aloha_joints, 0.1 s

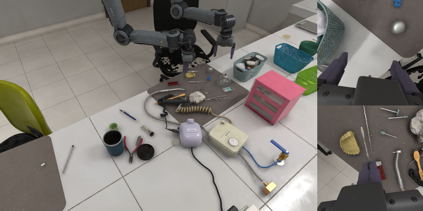R joints 4 -3 -23 94 -16 -99 -3, 415 -53 867, 1 -1 -100, 67 -74 2, 5. L joints 12 -2 7 86 -40 -91 -43, 518 221 877, 14 -4 -99, -96 -24 -13, 94. Torso joints 544. Base. Camera 917 -889 1593, -44 52 -73, 76 64 -1
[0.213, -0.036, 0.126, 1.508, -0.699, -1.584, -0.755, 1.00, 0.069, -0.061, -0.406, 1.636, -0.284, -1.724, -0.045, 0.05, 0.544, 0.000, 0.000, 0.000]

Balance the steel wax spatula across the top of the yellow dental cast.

[0.214, -0.037, 0.126, 1.508, -0.700, -1.584, -0.756, 1.00, 0.123, -0.098, -0.475, 1.537, -0.302, -1.693, -0.057, 0.00, 0.544, 0.000, 0.000, 0.000]
